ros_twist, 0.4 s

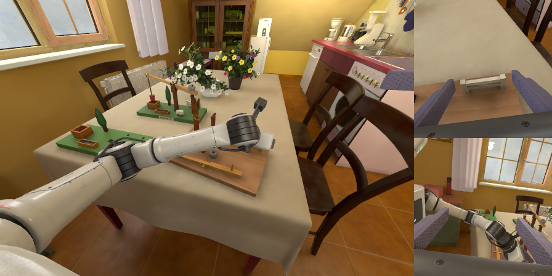R 375 -113 356, -1 100 -7, 100 1 -1, 128. L 637 63 64, 77 -5 -63, -6 -100 0, 108. Base. Camera 150 35 418, 73 32 -60, 40 -92 0

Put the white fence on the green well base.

right_twist: {linear: {x: 0.000, y: 0.000, z: 0.000}, angular: {x: 0.00, y: 0.00, z: 0.00}}
right_gripper: {position: 0.128}
left_twist: {linear: {x: 0.030, y: -0.001, z: -0.040}, angular: {x: 0.01, y: -0.01, z: 0.00}}
left_gripper: {position: 0.076}
cmd_vel: {linear: {x: 0.000, y: 0.000}, angular: {z: 0.000}}
